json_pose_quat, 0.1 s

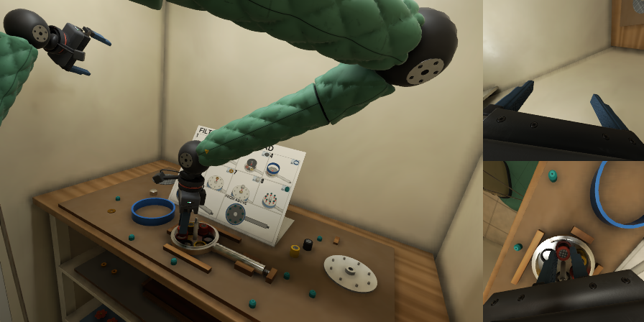R 406 -390 57, -1 10 -100, 97 23 2, 25. L 665 -44 473, 93 -31 -22, 0 58 -82, 110. Base. Camera -244 -488 486, 95 -6 -32, -2 -99 12
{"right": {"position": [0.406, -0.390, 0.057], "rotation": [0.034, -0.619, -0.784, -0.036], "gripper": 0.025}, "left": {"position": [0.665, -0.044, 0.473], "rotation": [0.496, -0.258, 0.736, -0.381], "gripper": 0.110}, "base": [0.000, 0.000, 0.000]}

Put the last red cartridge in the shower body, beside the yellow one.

{"right": {"position": [0.405, -0.392, 0.058], "rotation": [0.081, -0.614, -0.779, -0.094], "gripper": 0.020}, "left": {"rotation": [0.495, -0.258, 0.737, -0.381]}}
